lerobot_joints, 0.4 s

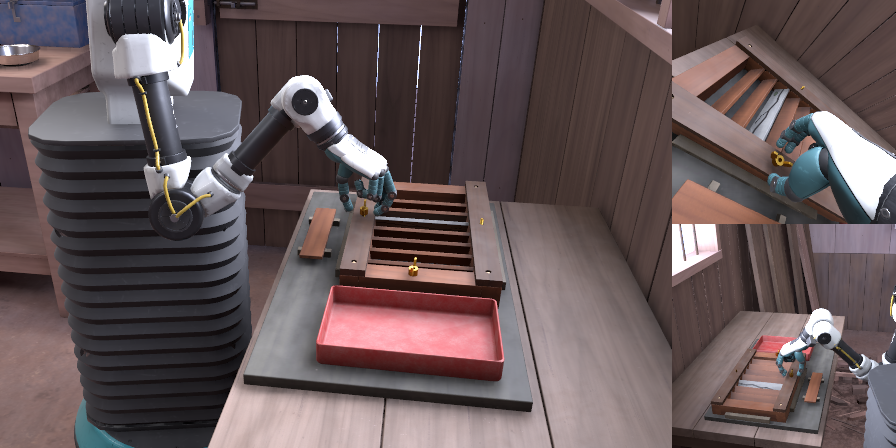R joints 5 9 136 0 -101 16, 399 -275 90, 0 0 -100, 98 -22 0, 37, tips 15 20 124, 24 72 125, 6 72 125, -10 40 66, -22 39 60. Torso joints 295. Base. Camera 247 -1334 603, 9 88 -46, 100 -9 1
{"j1.pos": 5.3, "j2.pos": 9.4, "j3.pos": 136.2, "j4.pos": 0.0, "j5.pos": -101.2, "j6.pos": 15.5, "grip.pos": 39, "thumb_x.pos": 15.0, "thumb_y.pos": 19.9, "thumb_z.pos": 124.2, "index_x.pos": 23.6, "index_y.pos": 71.8, "index_z.pos": 125.4, "middle_x.pos": 6.1, "middle_y.pos": 72.0, "middle_z.pos": 125.3, "ring_x.pos": -9.9, "ring_y.pos": 40.1, "ring_z.pos": 65.8, "little_x.pos": -21.7, "little_y.pos": 39.5, "little_z.pos": 59.7, "t1.pos": 294.8, "forward.pos": 0.0, "left.pos": 0.0, "turn_left.pos": 0.0}

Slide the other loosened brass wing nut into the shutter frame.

{"j1.pos": 5.3, "j2.pos": 9.4, "j3.pos": 136.2, "j4.pos": 0.0, "j5.pos": -101.2, "j6.pos": 15.6, "grip.pos": 24, "thumb_x.pos": 15.1, "thumb_y.pos": 26.4, "thumb_z.pos": 124.2, "index_x.pos": 23.6, "index_y.pos": 63.6, "index_z.pos": 125.4, "middle_x.pos": 6.1, "middle_y.pos": 63.8, "middle_z.pos": 125.3, "ring_x.pos": -10.0, "ring_y.pos": 40.9, "ring_z.pos": 65.4, "little_x.pos": -21.3, "little_y.pos": 39.4, "little_z.pos": 59.0, "t1.pos": 294.8, "forward.pos": 0.0, "left.pos": 0.0, "turn_left.pos": 0.0}
